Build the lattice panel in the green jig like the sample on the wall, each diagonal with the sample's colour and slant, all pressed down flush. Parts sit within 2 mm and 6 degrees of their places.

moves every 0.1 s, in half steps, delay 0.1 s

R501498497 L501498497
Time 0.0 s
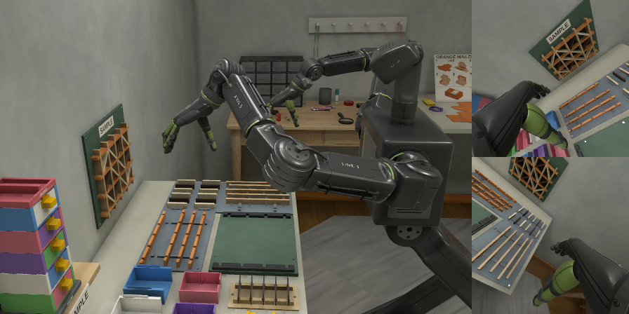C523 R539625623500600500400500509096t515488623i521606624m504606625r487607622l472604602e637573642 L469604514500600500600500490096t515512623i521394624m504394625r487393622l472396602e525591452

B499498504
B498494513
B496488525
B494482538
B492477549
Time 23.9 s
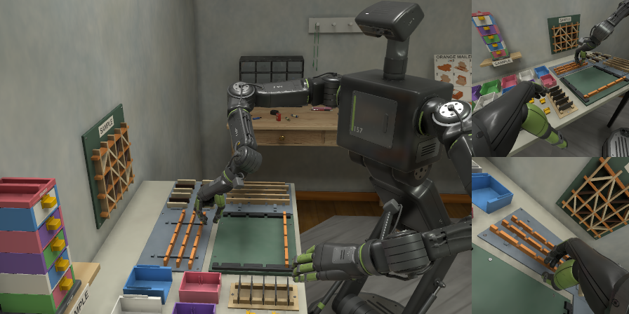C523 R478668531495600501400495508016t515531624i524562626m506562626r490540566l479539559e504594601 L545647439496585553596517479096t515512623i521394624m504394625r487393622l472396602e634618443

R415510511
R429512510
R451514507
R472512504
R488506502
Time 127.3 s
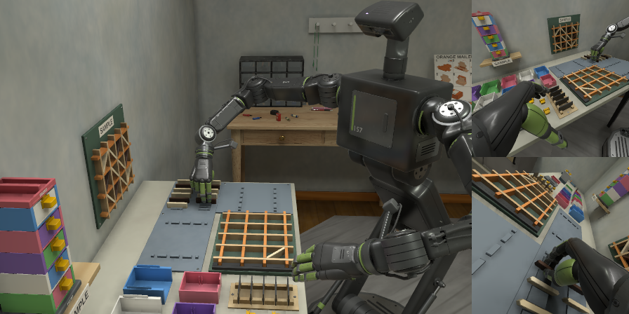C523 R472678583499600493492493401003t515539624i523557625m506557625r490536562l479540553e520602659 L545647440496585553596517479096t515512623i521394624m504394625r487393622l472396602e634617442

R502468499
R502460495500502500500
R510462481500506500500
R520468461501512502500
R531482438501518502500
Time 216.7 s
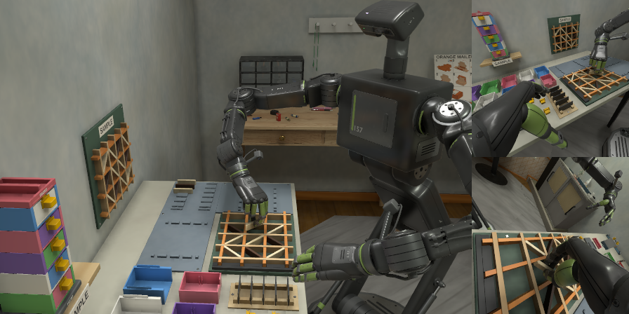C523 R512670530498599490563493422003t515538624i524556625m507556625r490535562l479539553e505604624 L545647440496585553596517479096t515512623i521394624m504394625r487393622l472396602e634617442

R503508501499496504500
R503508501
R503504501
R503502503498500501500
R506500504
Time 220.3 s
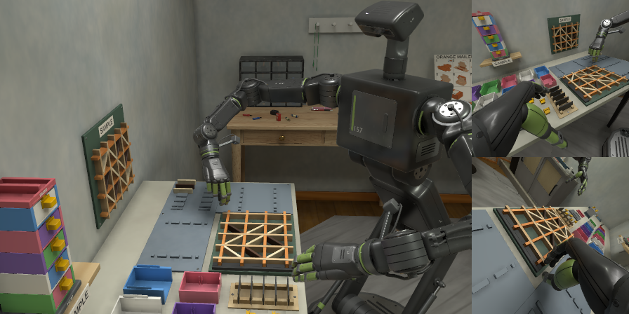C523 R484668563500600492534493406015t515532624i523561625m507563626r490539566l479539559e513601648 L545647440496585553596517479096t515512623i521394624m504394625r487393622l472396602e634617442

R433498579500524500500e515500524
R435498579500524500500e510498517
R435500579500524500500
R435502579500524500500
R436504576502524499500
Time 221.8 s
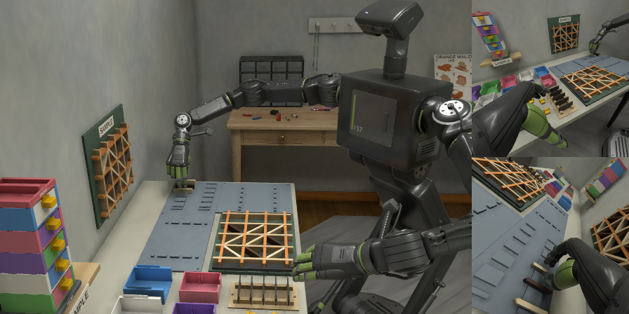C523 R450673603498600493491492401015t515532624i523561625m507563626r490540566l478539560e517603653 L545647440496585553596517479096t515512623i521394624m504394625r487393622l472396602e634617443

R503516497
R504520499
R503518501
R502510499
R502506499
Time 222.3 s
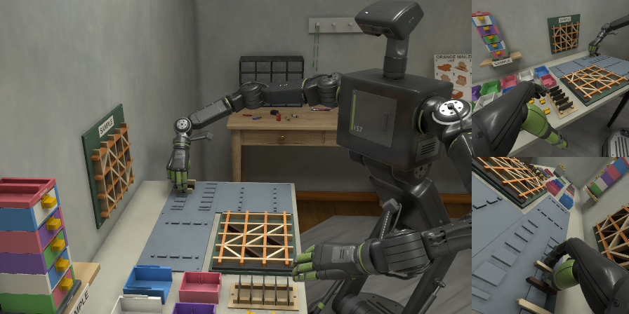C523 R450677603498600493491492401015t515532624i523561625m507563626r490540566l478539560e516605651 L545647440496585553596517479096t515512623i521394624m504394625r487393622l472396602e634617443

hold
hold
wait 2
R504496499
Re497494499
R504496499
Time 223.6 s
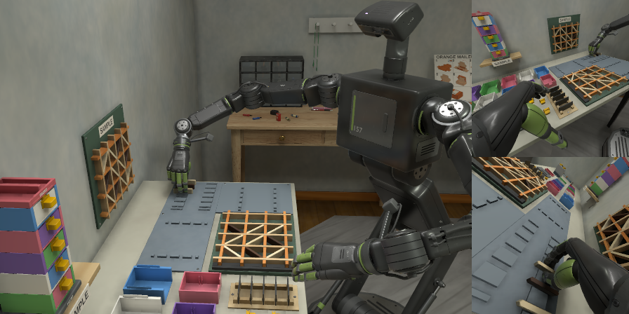C523 R450678603498600493491492401010t515534624i523559626m506559626r490540566l478539560e516605651 L545647440496585553596517479096t515512623i521394624m504394625r487393622l472396602e634617442

Rt500504500i500495500m500494499
Rt500499500i500494500m500499500
Rt500505498i500498499m500498499
Rt501512496i499497498m500496498r500501498l500500498
Rt502519493i498494496m499493496r500500497l501500497
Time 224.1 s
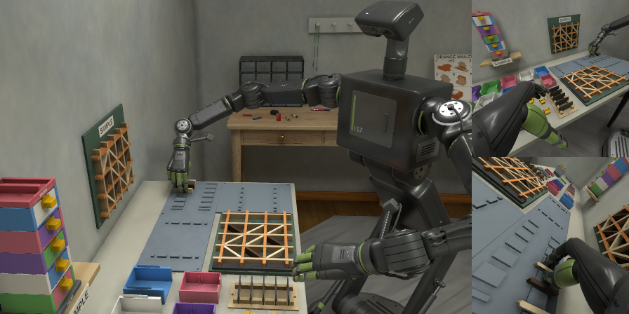C523 R450678602498600493491492401005t515535624i524555626m506556625r490540566l478539560e516605651 L545647440496585553596517479096t515512623i521394624m504394625r487393622l472396602e634617442

Rr500500497
Rt502516494i498491497m499492496r500500497l501501497
Rr500500497
Rr500500497l500500498
Rr500500497l500500498
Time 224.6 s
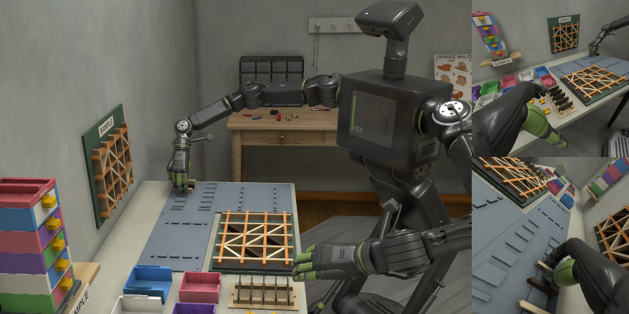C523 R450678603498600493491492401003t515538624i523556626m506555625r491540561l479540555e516605651 L545647440496585553596517479096t515512623i521394624m504394625r487393622l472396602e634617442

Rr499498500
hold
hold
Rr500498501
hold
Rr500498501
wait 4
R502488499
R502478499
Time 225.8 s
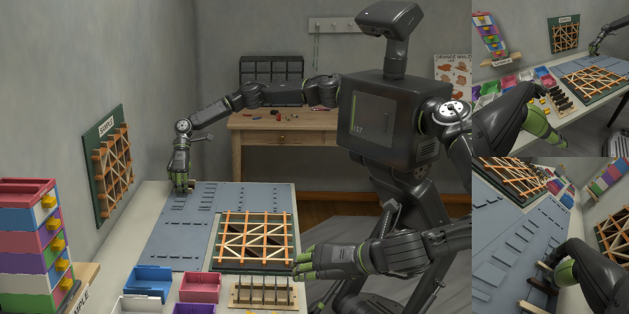C523 R450678602498600493491492401003t515537624i523556626m506555625r490535562l479540553e516605651 L545647440496585553596517479096t515512623i521394624m504394625r487393622l472396602e634617442

R503468501
R506462498
R521460486500506500500
R539466471500510500500
R561480457503516501500
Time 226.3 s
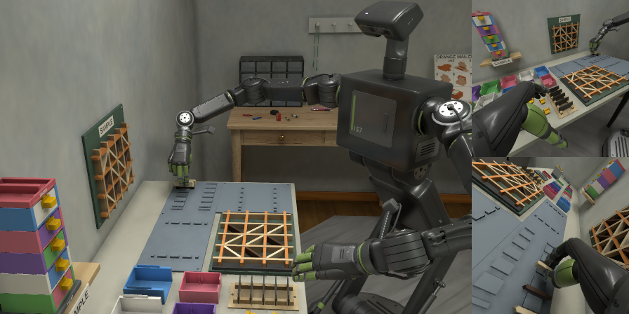C523 R452669600498600493488493401003t515537624i523555626m506555625r490535562l479540553e518601655 L545647440497585553596517479096t515512623i521394624m504394625r487393622l472396602e634617442

R579492442503522501500
R589498434501524502500
R589498434501524502500
R586498437500524500500e508486512
R580496440500522500500
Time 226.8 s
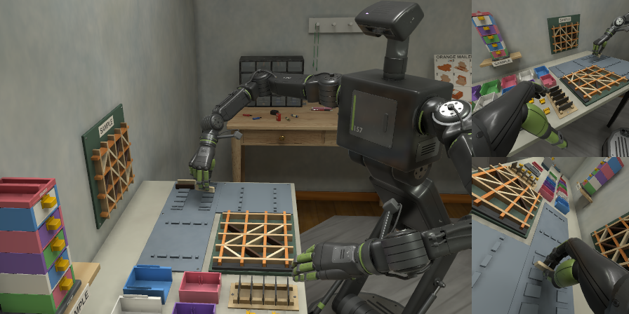C523 R473668585495600496469494405003t515537624i523555626m506555625r490535562l479540553e526597665 L545647440496585553596517479096t515512623i521394624m504394625r487393622l472396602e634617442

R577496441500520500500
R577500443500520500500
R579498442501522502500
R582498439501524502500
R583498436501526502500
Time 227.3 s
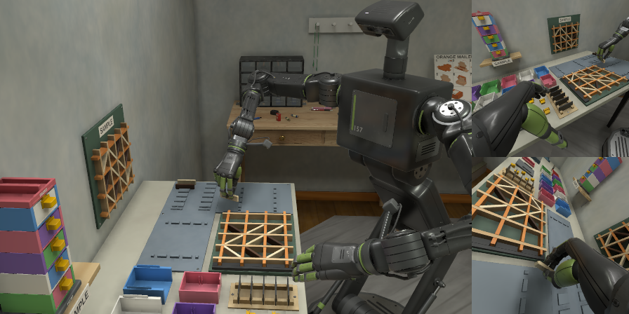C523 R495668568494600497451495413003t515537624i523555626m506555625r490535562l479540553e524597663 L545647440496585553596517479096t515512623i521394624m504394625r487393622l472396602e634617443

R583498436501526502500
R585496434501526502500
R582496433501524502500
R577498436501522502500
R567500444501520502500
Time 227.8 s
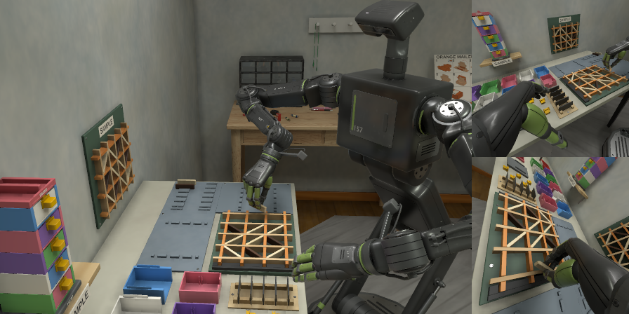C523 R517668550492600499433494426003t515537624i523555626m506555625r490535562l479540553e512607644 L545647440496585553596517479096t515512623i521394624m504394625r487393622l472396602e634617443

R555502457503516501500
R541508477503512501500
R525510493
R511506500
R503502503500500500500
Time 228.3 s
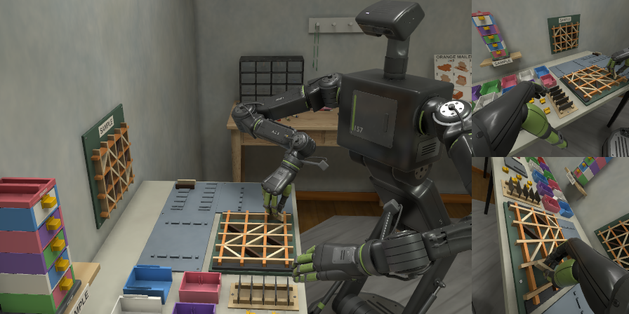C523 R529669542491600501425494434003t515537624i523555626m506555625r490535562l479540553e508618622 L545647439496585553596517479096t515512623i521394624m504394625r487393622l472396602e634617443

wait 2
R501498502
hold
R499498504
hold
R499500503
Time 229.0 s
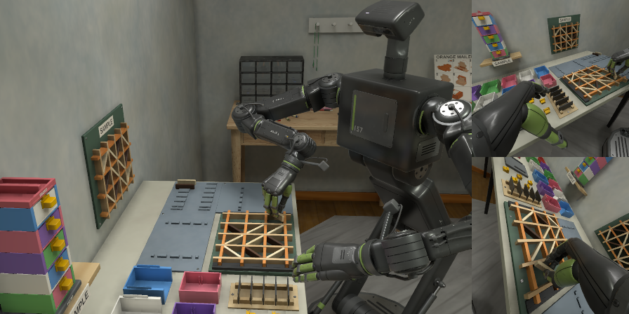C523 R529670542491600502425494434003t515537624i523555626m506555625r490535562l479540553e509618622 L545647439496585553596517479096t515512623i521394624m504394625r487393622l472396602e634617443

hold
hold
hold
R501502504499500503500
R502506506
R503508508499500503500
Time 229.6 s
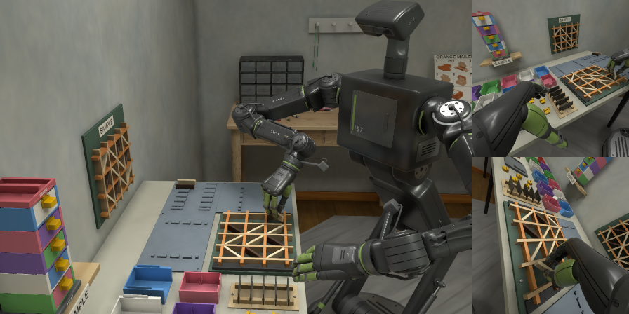C523 R528670542491600501425494434003t515537624i523555626m506555625r490535562l479540553e509619622 L545647440496585553596517479096t515512623i521394624m504394625r487393622l472396602e634617443

R501506504
hold
R504500499
R506500498
R504502499497500499500
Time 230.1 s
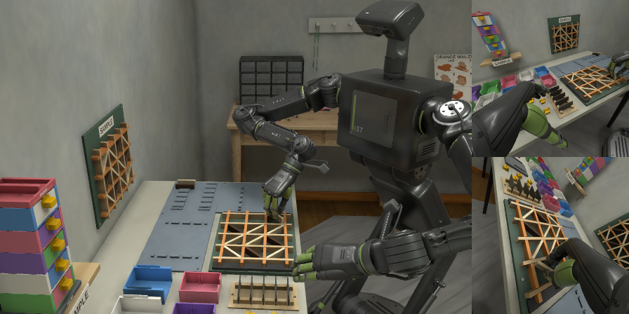C523 R529672543489599501425493434003t515537624i523555626m506555625r490535562l479540553e509620622 L545647440496585553596517479096t515512623i521394624m504394625r487393622l472396602e634617443

R501504502497500497500
R498508505494500496500
R498510505494500496500
R498510505494500496500
R499508504
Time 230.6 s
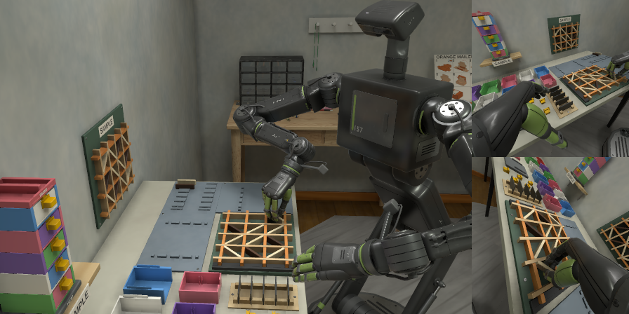C523 R529674542492600498425492434003t515537624i523555626m506555625r490535562l479540553e510621625 L545647440496585553596517479096t515512623i521394624m504394625r487393622l472396602e634617443

R501510504497500499500
R501510502
R501508502
hold
hold
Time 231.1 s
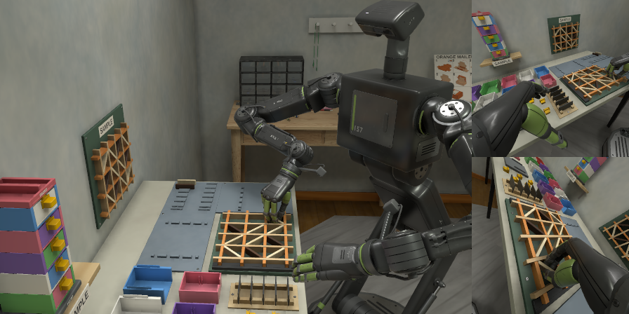C523 R529677542494600495425492435003t515538624i523555626m506555625r490535562l479540553e511622627 L545647440496585553596517479096t515512623i521394624m504394625r487393622l472396602e634617443

R501498502t502513495i499493497m500494497r500499501
Rt501505499i500497499m500498499r500500501
R501496502t500499500i500501500m500501500r500501500
R501492502t500497500i500503500m500503500r500501499
R501486502t500496500i500505500m500505500
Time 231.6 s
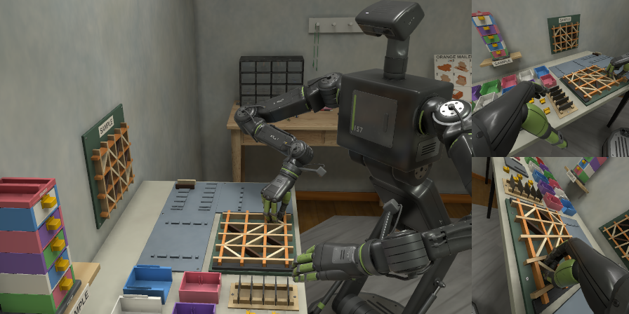C523 R529676542494600496425492435006t515536624i524557626m506557625r490536562l479540553e511622627 L545647440496585553596517479096t515512623i521394624m504394625r487393622l472396602e634617443

R501480502i499504500
R501470502i500504500m500503500r500501501l500500502e492482496
R497466503l500500503e491478499
R478472510500496500500r500503503e494470525
R459480521499490498500t500499500l500500502
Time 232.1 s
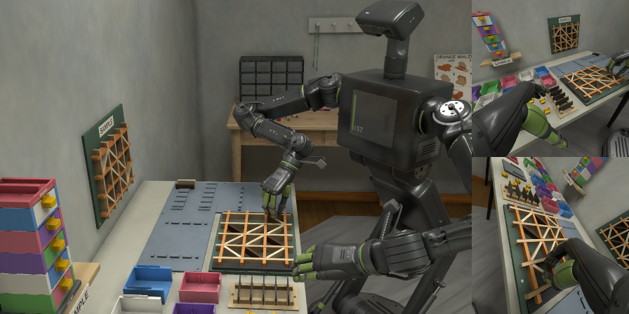C523 R528670543494600495425492434015t515532624i523562626m506562625r490537563l479540556e510618627 L545647439496585553596517479096t515512623i521394624m504394625r487393622l472396602e634617443

R445488547499484498500r500502502
R439496573500480500500r500501501l500500502
R432498577498480501500r500501501
R428500572500480500500r500501501
R427500569500478500500l500499501
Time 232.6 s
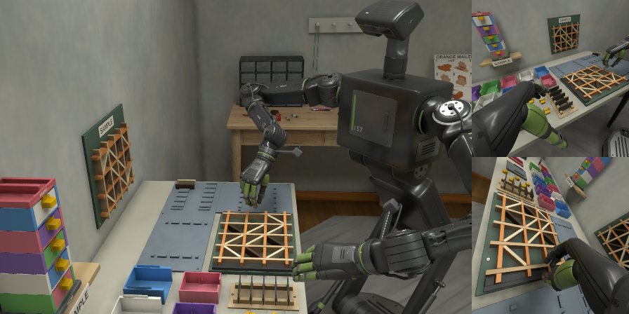C523 R513668556495600495435492424016t515532624i524563626m506562625r490539565l479540558e516606651 L545647440496585553596517479096t515512623i521394624m504394625r487393622l472396602e634617443

R426498567499478498500
R426498567499478498500
R426498567498478501500
R428498566499480503500
R431498563500480500500
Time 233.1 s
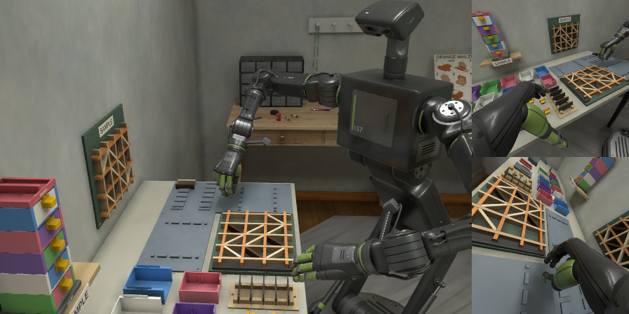C523 R491668576496600493453492412016t515532624i524563626m506562625r490540566l479539559e528597667 L545647440496585553596517479096t515512623i521394624m504394625r487393622l472396602e634617443

R433498562500480500500
R431498563500478500500
R431498563500478500500
R429498563500478500500
R428500566500478500500
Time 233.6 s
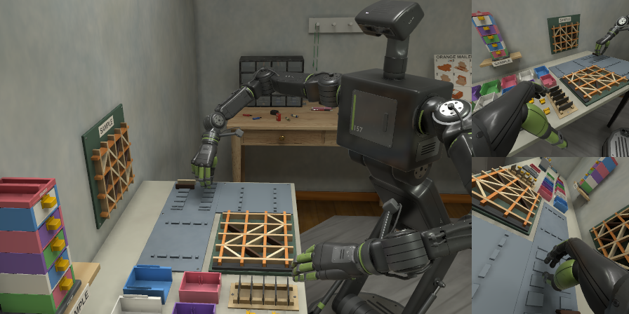C523 R471668594498600493470492405016t515532624i524563626m506562625r490540566l479539559e529596669 L545647440496585553596517479096t515512623i521394624m504394625r487393622l472396602e634617443

R428502566501478502500e467508467
R434506560501480502500
R440508551501482502500
R459514540500486500500
R473514526501492502500
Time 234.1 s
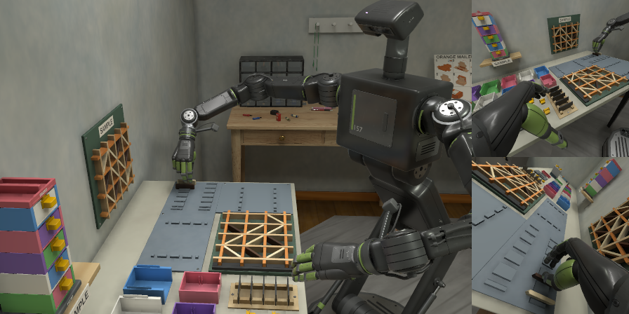C523 R453671609499600492488492401016t515532624i524563626m506562625r490540566l479539559e521599660 L545647440496585553596517479096t515512623i521394624m504394625r487393622l472396602e634617443

R488508515
hold
R503498501500500500500
hold
hold
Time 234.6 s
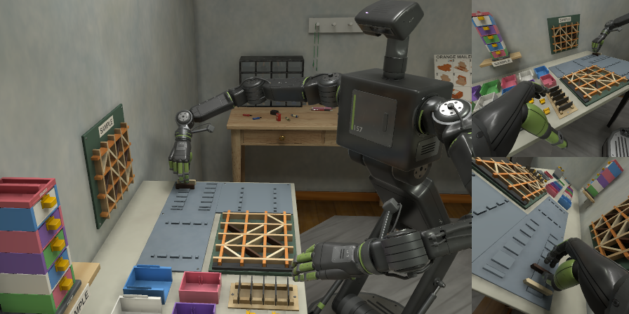C523 R451673612499600492491492401016t515532624i524563626m506562625r490540566l479539559e518602656 L545647440496585553596517479096t515512623i521394624m504394625r487393622l472396602e634617443

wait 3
R502496499
hold
hold
R504506499
R504516499
R502520499
